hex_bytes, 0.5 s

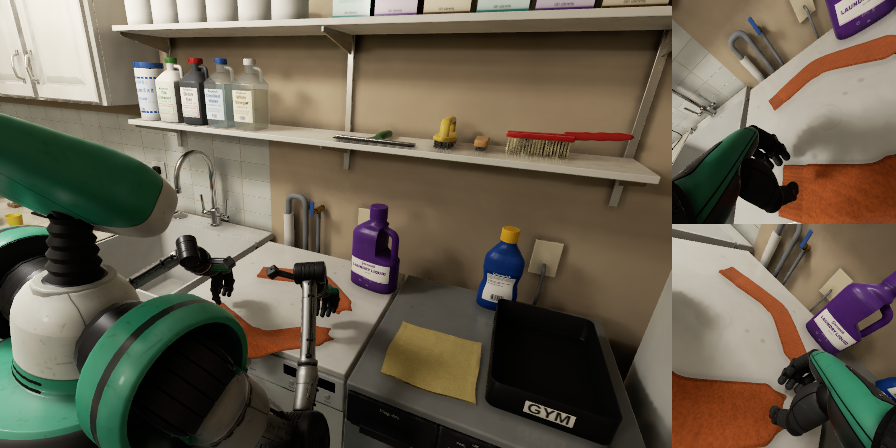R -35 607 834, -1 100 0, 26 0 97, 32, tips 15 24 125, 21 70 125, 4 70 126, -12 71 122, -27 73 109. L -311 603 912, 0 100 1, -25 1 -97, 32, tips 15 -24 124, 21 -70 126, 4 -70 125, -12 -71 122, -27 -73 109. Base. Camera 1510, 1 37 93, 100 -3 0

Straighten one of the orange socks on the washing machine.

8137D991D80080081CAC180080080080080080080080080080080080080080080081581891481B7FC81CABB800800800800800800800800800800800800800800800800800800
